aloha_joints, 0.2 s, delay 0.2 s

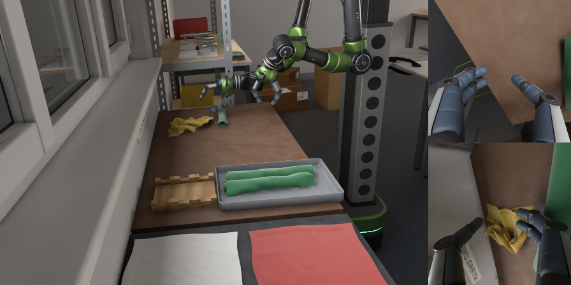R joints -45 17 63 -101 -48 -75, 638 108 872, 78 -3 -62, -62 3 -78, 56, tips 0 -37 146, 12 36 147, -12 36 147. L joints 13 -17 130 26 -81 141, 395 248 901, 1 1 -100, 87 -49 0, 40, tips 0 29 145, 12 -28 146, -12 -28 147. Torso joints 656. Base. Camera 670 1746 1370, -3 -92 -39, -100 6 -7
[0.231, -0.296, 2.263, 0.449, -1.419, 2.453, 0.32, 0.000, 0.029, 0.145, 0.012, -0.028, 0.146, -0.012, -0.028, 0.147, -0.783, 0.297, 1.105, -1.763, -0.842, -1.315, 0.45, 0.000, -0.037, 0.146, 0.012, 0.036, 0.147, -0.012, 0.036, 0.147, 0.656, 0.000, 0.000, 0.000]

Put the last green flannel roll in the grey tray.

[0.231, -0.296, 2.262, 0.449, -1.419, 2.452, 0.32, 0.000, 0.029, 0.145, 0.012, -0.029, 0.146, -0.012, -0.028, 0.147, -0.773, 0.287, 1.258, -1.383, -0.824, -1.682, 0.44, 0.000, -0.037, 0.146, 0.012, 0.037, 0.147, -0.012, 0.036, 0.147, 0.656, 0.000, 0.000, 0.000]
